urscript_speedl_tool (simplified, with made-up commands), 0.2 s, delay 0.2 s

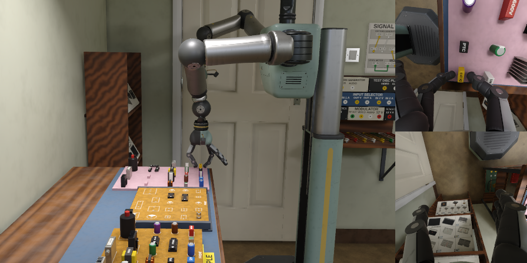R 12 215 1995, 0 100 0, 0 0 -100, 126, tips 0 -75 145, 23 74 147, 0 74 147, -23 74 147. L 18 448 1579, 0 100 0, -100 0 -2, 21, tips 0 20 145, 23 -102 129, 0 -19 146, -23 -102 129. Base. Camera 1237, 0 19 98, 100 -1 0

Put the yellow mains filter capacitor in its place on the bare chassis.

right: speedl(in_tool([0.000, 0.000, 0.000, 0.00, 0.00, 0.00]), a=5)
right: rq_move(0)
right: set_thumb([0.000, 0.000, 0.000])
right: set_index([0.000, 0.000, 0.000])
right: set_middle([0.000, 0.000, 0.000])
right: set_ring([0.000, 0.000, 0.000])
left: speedl(in_tool([0.000, 0.000, 0.000, 0.00, 0.00, 0.00]), a=5)
left: rq_move(228)
left: set_thumb([0.000, -0.005, 0.000])
left: set_index([0.000, 0.000, 0.000])
left: set_middle([0.000, 0.010, 0.000])
left: set_ring([0.000, 0.000, 0.000])
set_base([0.000, 0.000, 0.00])
